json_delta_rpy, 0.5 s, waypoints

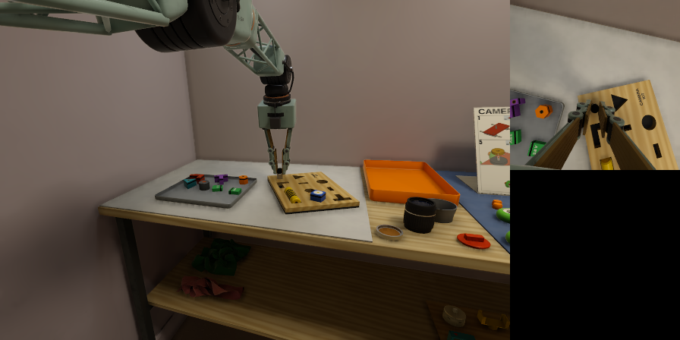R 1213 -21 64, 20 3 -98, 8 -100 -1, 19. Base. Camera 323 -232 327, 91 31 -29, 32 -95 -4

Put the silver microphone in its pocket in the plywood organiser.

{"arm": {"rotation": {"roll": -0.3, "pitch": -0.2, "yaw": -0.1}, "grip": 0.19}, "base": {"forward": 0.0, "left": -0.1, "turn_left": 0.0}}
